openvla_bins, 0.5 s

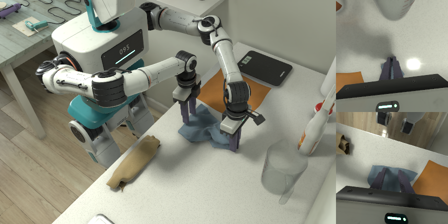R 83 14 1199, 10 70 70, 51 -64 57, 44. L 239 125 1110, 11 71 69, -61 60 -52, 8. Base. Camera 1837, -3 -68 -74

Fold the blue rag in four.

125 144 134 128 127 128 89 128 128 128 128 128 128 12 128 128 128
